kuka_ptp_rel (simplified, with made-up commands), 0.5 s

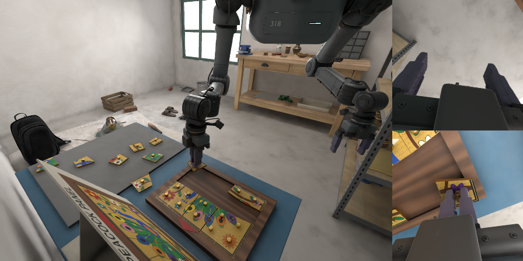R joints -9 3 6 107 22 -99 22, 372 -326 67, 0 0 -100, -75 -66 0, 11. L joints -40 -4 3 127 15 -87 -20, 200 276 52, 0 0 -100, 0 -100 0, 94. Torso joints 489. Base. Camera 902 -251 496, -86 -12 -49, -14 99 0

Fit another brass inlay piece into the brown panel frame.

R: PTP_REL {A1 1.04, A2 -0.36, A3 -0.99, A4 -2.17, A5 -2.66, A6 1.20, A7 -3.69}
R: GRIP(0.0)
